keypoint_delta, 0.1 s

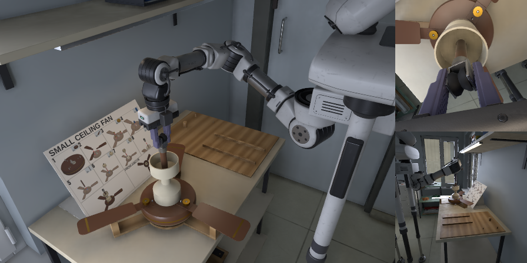R -120 520 742, 0 100 0, 72 0 70, 31. Base. Camera 1624, -1 55 84, 100 2 0

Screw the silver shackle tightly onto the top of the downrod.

R500499500500500511501500489
